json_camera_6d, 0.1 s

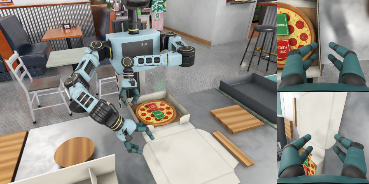R 22 204 727, 70 60 40, -65 76 -1, 57, tips 18 -37 131, 19 37 131, -19 37 131, -19 -37 131. L -48 57 985, 3 99 15, -96 7 -29, 28, tips 19 22 131, 19 -22 131, -19 -22 131, -19 22 131. Base. Camera 622, -5 -87 -50
{"right": {"position": [0.022, 0.204, 0.727], "rotation": [0.313, 0.251, -0.916, -0.646, 0.763, -0.012], "gripper": 0.057, "thumb": [0.018, -0.037, 0.131], "index": [0.019, 0.037, 0.131], "middle": [-0.019, 0.037, 0.131], "ring": [-0.019, -0.037, 0.131]}, "left": {"position": [-0.048, 0.057, 0.985], "rotation": [0.292, 0.133, -0.947, -0.956, 0.067, -0.286], "gripper": 0.028, "thumb": [0.019, 0.022, 0.131], "index": [0.019, -0.022, 0.131], "middle": [-0.019, -0.022, 0.131], "ring": [-0.019, 0.022, 0.131]}, "base": [0.000, 0.000, 0.000]}

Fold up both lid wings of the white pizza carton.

{"right": {"position": [0.022, 0.204, 0.727], "rotation": [0.313, 0.251, -0.916, -0.646, 0.763, -0.011], "gripper": 0.057, "thumb": [0.019, -0.036, 0.131], "index": [0.019, 0.037, 0.131], "middle": [-0.019, 0.037, 0.131], "ring": [-0.019, -0.037, 0.131]}, "left": {"position": [-0.048, 0.079, 0.997], "rotation": [0.293, 0.133, -0.947, -0.956, 0.068, -0.286], "gripper": 0.025, "thumb": [0.019, 0.021, 0.131], "index": [0.019, -0.022, 0.131], "middle": [-0.019, -0.021, 0.131], "ring": [-0.019, 0.021, 0.131]}, "base": [0.000, 0.000, 0.000]}
